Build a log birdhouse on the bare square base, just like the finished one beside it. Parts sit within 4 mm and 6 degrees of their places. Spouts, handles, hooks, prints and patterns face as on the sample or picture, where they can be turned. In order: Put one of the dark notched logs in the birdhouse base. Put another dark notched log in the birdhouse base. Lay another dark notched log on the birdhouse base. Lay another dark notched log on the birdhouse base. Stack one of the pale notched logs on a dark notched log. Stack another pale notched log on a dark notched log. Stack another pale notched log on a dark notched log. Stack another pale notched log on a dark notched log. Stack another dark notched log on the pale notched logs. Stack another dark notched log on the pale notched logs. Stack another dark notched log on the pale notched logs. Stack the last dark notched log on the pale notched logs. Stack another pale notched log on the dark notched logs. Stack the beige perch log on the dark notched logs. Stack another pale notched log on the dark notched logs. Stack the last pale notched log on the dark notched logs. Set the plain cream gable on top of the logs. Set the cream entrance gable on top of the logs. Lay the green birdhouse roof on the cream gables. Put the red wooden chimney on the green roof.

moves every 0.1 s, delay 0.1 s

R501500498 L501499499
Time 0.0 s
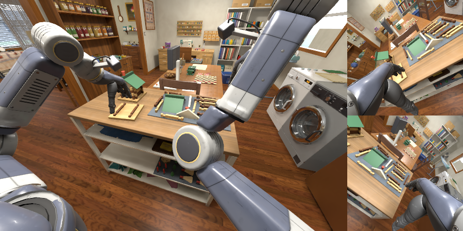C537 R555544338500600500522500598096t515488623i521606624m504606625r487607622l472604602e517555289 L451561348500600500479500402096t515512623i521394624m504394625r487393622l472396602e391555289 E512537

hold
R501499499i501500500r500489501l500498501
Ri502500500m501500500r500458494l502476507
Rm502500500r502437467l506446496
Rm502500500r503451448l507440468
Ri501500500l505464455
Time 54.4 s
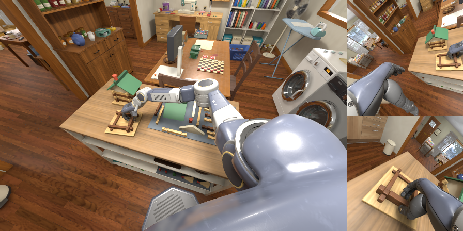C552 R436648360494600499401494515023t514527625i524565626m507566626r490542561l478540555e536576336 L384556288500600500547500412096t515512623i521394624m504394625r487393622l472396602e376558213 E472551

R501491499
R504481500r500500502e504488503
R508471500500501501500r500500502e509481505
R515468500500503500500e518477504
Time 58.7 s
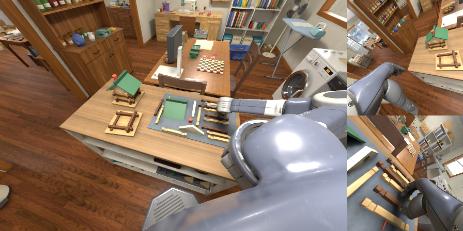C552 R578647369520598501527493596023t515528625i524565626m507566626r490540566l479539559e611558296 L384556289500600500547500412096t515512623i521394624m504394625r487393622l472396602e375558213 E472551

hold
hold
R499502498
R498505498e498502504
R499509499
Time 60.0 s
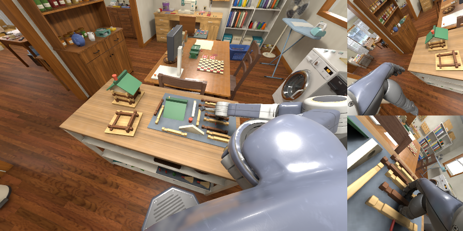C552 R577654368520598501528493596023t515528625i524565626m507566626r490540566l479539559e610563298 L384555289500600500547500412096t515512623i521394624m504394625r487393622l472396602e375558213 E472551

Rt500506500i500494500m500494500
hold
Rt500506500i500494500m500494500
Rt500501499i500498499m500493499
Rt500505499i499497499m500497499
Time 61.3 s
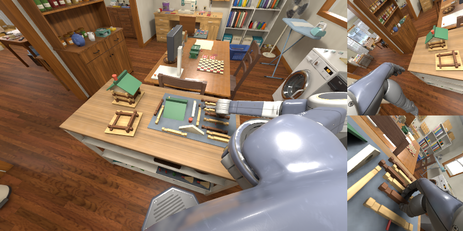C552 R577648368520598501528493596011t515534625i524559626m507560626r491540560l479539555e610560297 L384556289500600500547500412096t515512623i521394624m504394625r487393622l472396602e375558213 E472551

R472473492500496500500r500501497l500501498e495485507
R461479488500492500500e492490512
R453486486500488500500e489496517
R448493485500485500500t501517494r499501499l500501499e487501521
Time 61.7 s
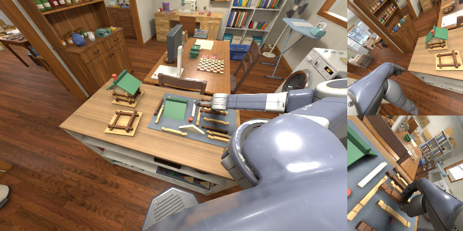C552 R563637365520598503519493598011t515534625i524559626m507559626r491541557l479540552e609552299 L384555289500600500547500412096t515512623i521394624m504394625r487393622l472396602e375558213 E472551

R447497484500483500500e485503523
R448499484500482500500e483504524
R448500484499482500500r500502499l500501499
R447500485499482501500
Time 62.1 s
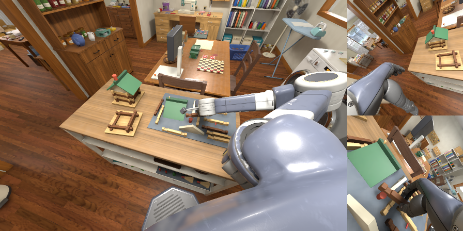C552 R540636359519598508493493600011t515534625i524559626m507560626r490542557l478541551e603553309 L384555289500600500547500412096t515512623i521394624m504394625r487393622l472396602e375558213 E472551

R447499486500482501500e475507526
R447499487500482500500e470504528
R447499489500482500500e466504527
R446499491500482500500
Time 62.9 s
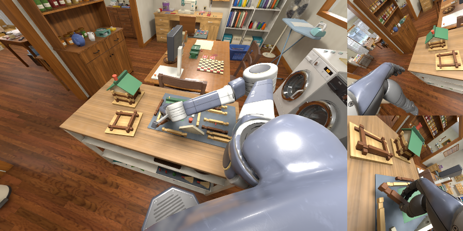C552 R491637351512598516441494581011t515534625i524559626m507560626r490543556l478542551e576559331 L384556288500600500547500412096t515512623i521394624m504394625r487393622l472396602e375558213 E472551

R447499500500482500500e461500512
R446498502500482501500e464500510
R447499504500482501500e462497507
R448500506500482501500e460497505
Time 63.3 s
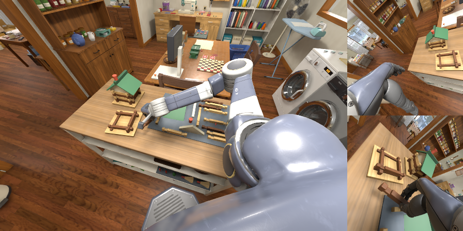C552 R467637352508598519422495562011t515534625i524559626m507560626r490543556l478542551e559559337 L384556288500600500547500412096t515512623i521394624m504394625r487393622l472396602e375558213 E472551

R448500508500482500500e460498503
R448498510500482500500e459496500 Le499498500
R448500510500482501500e459500498
R448499510500482501500
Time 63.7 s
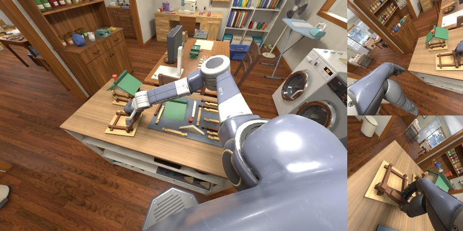C552 R443637356503598520408495538011t515534625i524559626m507560626r490543556l478542551e541556338 L384556288500600500547500412096t515512623i521394624m504394625r487393622l472396602e375558212 E472551

R448499511500484501500
R450500511501488501500
R453500510501492501500
R462504508500495500500
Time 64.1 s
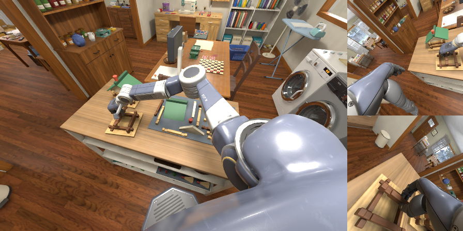C552 R419637361498598520402495517011t515534625i524559626m507560626r490543556l478542551e522563335 L384557288500600500547500412096t515512623i521394624m504394625r487393622l472396602e376559212 E472551

R474509505
R486512503
R496512501500500501500
R502508501
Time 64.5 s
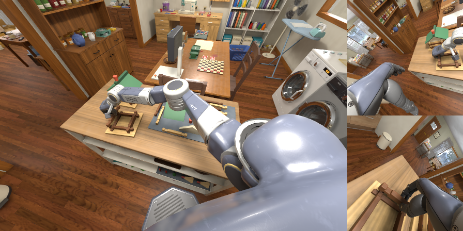C552 R409641363498598520401495514011t515534625i524559626m507560626r490543556l478542551e508572328 L385557288500600500547500412096t515512623i521394624m504394625r487393622l472396602e376559212 E472551

R503503500
hold
hold
hold
R502499499
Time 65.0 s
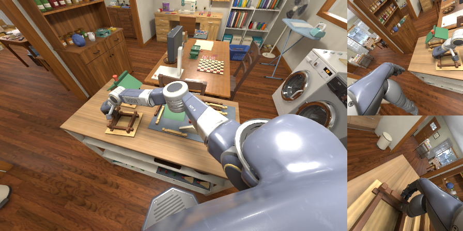C552 R408643363497598519401494514011t515534625i524559626m507560626r490543556l478542551e507574327 L385557288500600500547500412096t515512623i521394624m504394625r487393622l472396602e376559212 E472551

R503499499
R504499499
hold
hold
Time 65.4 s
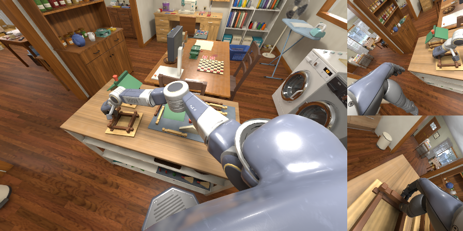C552 R409643363497598520401494514011t515534625i524559626m507560626r490543556l478542551e508574328 L385557288500600500547500412096t515512623i521394624m504394625r487393622l472396602e376559212 E472551

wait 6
R501502499
R501505498500501501500
R502508498
R502510499
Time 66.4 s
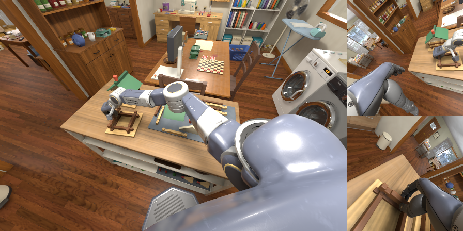C552 R409644363497598519401494514011t515534625i524559626m507560626r490543556l478542551e508575328 L385557288500600500547500412096t515512623i521394624m504394625r487393622l472396602e376559212 E472551

R502510499
R502508499
R502505499
R502503499
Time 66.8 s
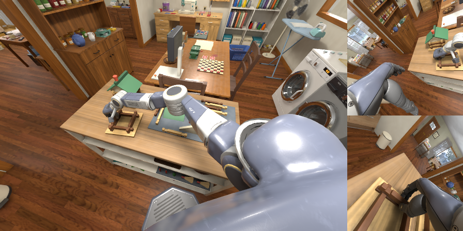C552 R409649363497598520401494515011t515534625i524559626m507560626r490543556l478542551e507577326 L385557288500600500547500412096t515512623i521394624m504394625r487393622l472396602e376559212 E472551

hold
R502502499
hold
hold
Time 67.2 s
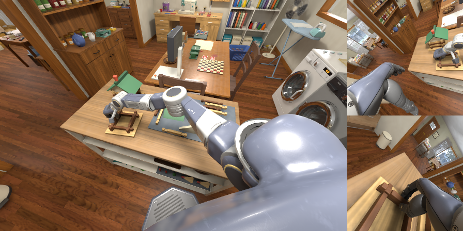C552 R409650363497598520401494515011t515534624i524559626m507560626r490543556l478542551e507578326 L385557288500600500547500412096t515512623i521394624m504394625r487393622l472396602e376559212 E472551

hold
Rt502513496i499494498m499494497
Rt501504499i500498499m500498499
Rt500499500i500501500m500501500
Rt500498500i500502500m500502500
Rt500497500i500503500m500503500
Rt500496500i500504500m500504500
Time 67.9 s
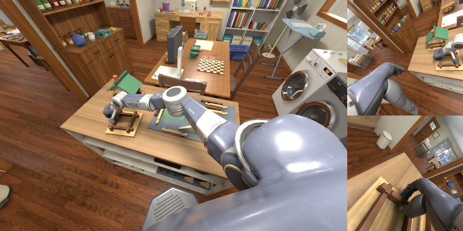C552 R409650363497598519401494515015t514531625i524561626m507561626r490543556l478542551e507578326 L385557288500600500547500412096t515512623i521394624m504394625r487393622l472396602e376559212 E472551

R502499500i500505500m500504500r500498504l500498504
Ri500503500r500499504l500499503
Rr500498506l501498505
Rt501500500r500500504l500500503
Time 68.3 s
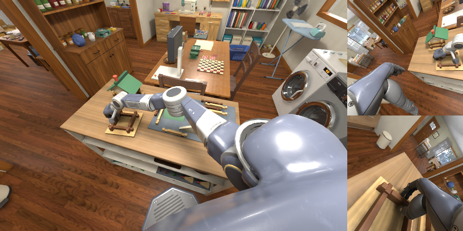C552 R409650363497598519401494515023t514528625i524566626m507566626r490542559l478541554e507578326 L385557288500600500547500412096t515512623i521394624m504394625r487393622l472396602e376559212 E472551

R501498499r500500503l500500503
R501492499r500500502l500500502
R502485499r500500502
R506475499500501500500r500500502l501500501
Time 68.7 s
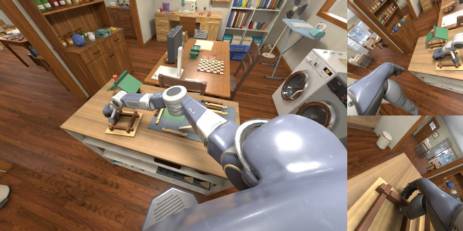C552 R409649363497598520401494515023t515527625i524566626m507566626r490541563l478540557e507578326 L385557288500600500547500412096t515512623i521394624m504394625r487393622l472396602e376559212 E472551

R510468500l501500501
R517465503499502501500r500499501
R526468504499504501500r500499501l500499501e527476516
R536474506499507501500e534474516
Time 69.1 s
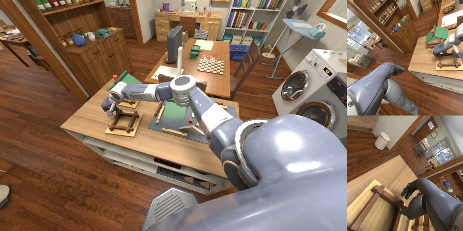C552 R414635364496598519402493518023t515527625i524566626m507566626r490541566l479540559e514570331 L385557288500600500547500412096t515512623i521394624m504394625r487393622l472396602e376559212 E472551

R544480507499509501500e539474514
R549484508499511501500
R552489508499513502500
R553494508499514502500
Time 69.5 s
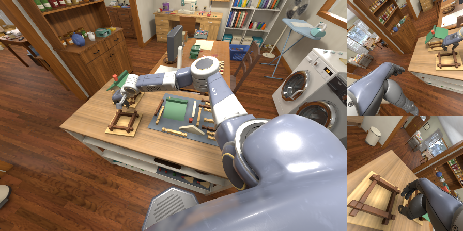C552 R430627367497598519405492529023t515527625i524566626m507566626r490540566l478539559e531557337 L385556288500600500547500412096t515512623i521394624m504394625r487393622l472396602e376558212 E472551

R553496509499515502500e541489501
R553498509499515502500e541490498
R553500509499515502500e542493495
R554501509499515502500e541499493
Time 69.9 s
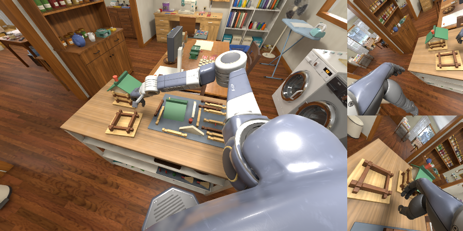C552 R456626371498598519415488552023t515527625i524566626m507566626r490540566l478539559e551552338 L384557288500600500547500412096t515512623i521394624m504394625r487393622l472396602e375559212 E472551

R553499509499515502500e540502491
R553499509499515502500e541502488
R553500509500514502500e538503486
R553500509500514502500e538502483
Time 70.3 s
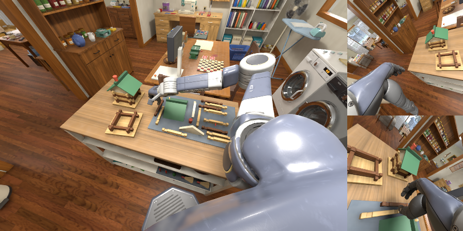C552 R477626375498598518428486568023t515527625i524566626m507566626r490540566l478539559e570552333 L384557288500600500547500412096t515512623i521394624m504394625r487393622l472396602e375559212 E472551

R553500508500515502500e534503482
R553500508500515502500e533503480
R552499509501515502500e531504479
R553500509501515502500e528503478
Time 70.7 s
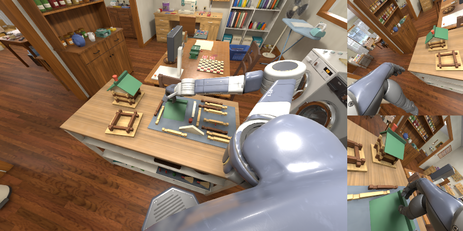C552 R503626380499598519448483584023t515527625i524566626m507566626r490540566l478539559e587553324 L384557288500600500547500412096t515512623i521394624m504394625r487393622l472396602e375559212 E472551

R553499509501514502500
R553500509501514502500
R553500509501515502500e522503476
R552500509501515502500e518499478
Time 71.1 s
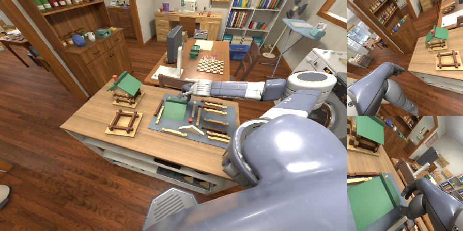C552 R524626383500598520466481592023t515527625i524566626m507566626r490540566l478539559e599556313 L384557288500600500547500412096t515512623i521394624m504394625r487393622l472396602e375559212 E472551

R552499509501515501500e517500478
R553499508501515501500e515504478
R553500508501515502500e513504479
R552500509502514502500e512504480
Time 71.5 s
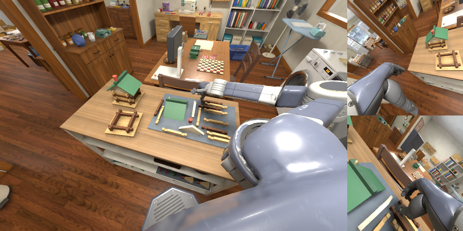C552 R547625387502598522489479597023t515527625i524566626m507566626r490540566l478539559e607556303 L384557289500600500547500412096t515512623i521394624m504394625r487393622l472396602e375559212 E472551

R552500509502514501500e509503484
R552503509502515501500e507506487
R552506508502514501500e506509488
R550509508502512501500e504510490
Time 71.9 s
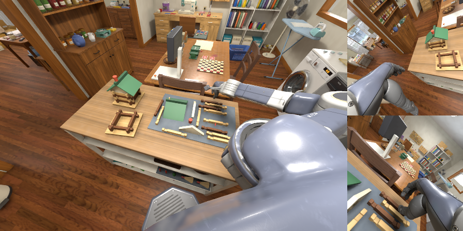C552 R573627392505597524514476596023t515527625i524566626m507566626r490540566l478539559e611558295 L384557289500600500547500412096t515512623i521394624m504394625r487393622l472396602e375559212 E472551

R547513508501510500500e503511493
R541519507501508500500e501516496
R534524505501505500500e500519497
R522526503501503500500e498518501
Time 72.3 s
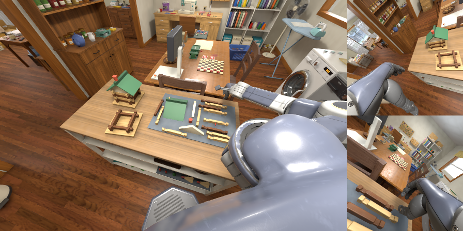C552 R591633395507597524526475593023t515527625i524566626m507566626r490540566l478539559e613563291 L384557289500600500547500412096t515512623i521394624m504394625r487393622l472396602e375559213 E472551

R512527501e497519502
R504520500e497517501
R501512499
hold
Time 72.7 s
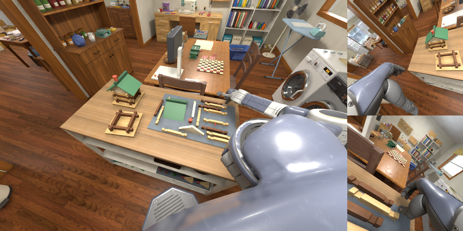C552 R598645397507597525529474592023t515527625i524566626m507566626r490540566l478539559e612571291 L384557289500600500547500412096t515512623i521394624m504394625r487393622l472396602e375559212 E472551

R499500498
hold
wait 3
R499499499
hold
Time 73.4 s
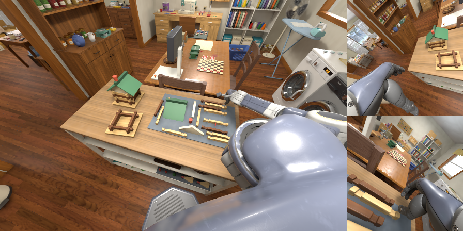C552 R598645396508597525529474592023t515527625i524566626m507566626r490540566l478539559e612573291 L384557289500600500547500412096t515512623i521394624m504394625r487393622l472396602e375559212 E472551

R499499499
hold
hold
R499503499
R498506500
